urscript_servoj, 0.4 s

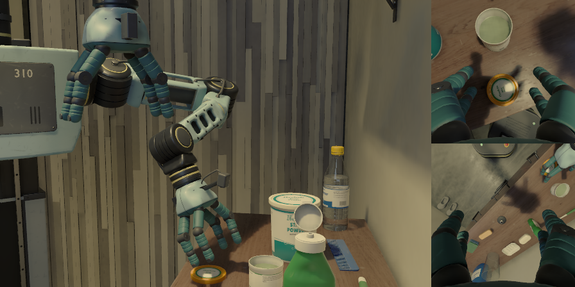R joints 117 -14 -99 39 -61 100 144, 498 87 340, 0 0 -100, 0 100 0, 112, tips 19 -66 131, 19 66 131, -19 66 131, -19 -66 131. L joints 54 81 -81 136 -142 74 0, 405 311 62, 43 19 -88, 41 -91 0, 87, tips 19 52 131, 19 -51 131, -19 -52 131, -19 51 131. Torso joints 691. Camera 1068 -141 372, -82 56 -13, 56 83 0
servoj([2.0433, -0.2529, -1.7304, 0.6834, -1.0664, 1.7536, 2.5168]) # right
rq_move(0) # right
set_thumb([0.019, -0.066, 0.131]) # right
set_index([0.019, 0.066, 0.131]) # right
set_middle([-0.019, 0.066, 0.131]) # right
set_ring([-0.019, -0.066, 0.131]) # right
servoj([0.9484, 1.4071, -1.4152, 2.3783, -2.4844, 1.2952, -0.0042]) # left
rq_move(57) # left
set_thumb([0.019, 0.052, 0.131]) # left
set_index([0.019, -0.051, 0.131]) # left
set_middle([-0.019, -0.052, 0.131]) # left
set_ring([-0.019, 0.051, 0.131]) # left
set_torso([0.691])

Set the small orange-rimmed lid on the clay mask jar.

servoj([2.0432, -0.2524, -1.7304, 0.6845, -1.0663, 1.7531, 2.5173]) # right
servoj([0.8742, 1.3581, -1.4660, 2.3170, -2.6012, 1.2406, 0.0512]) # left
rq_move(55) # left
set_index([0.019, -0.052, 0.131]) # left
set_ring([-0.019, 0.052, 0.131]) # left
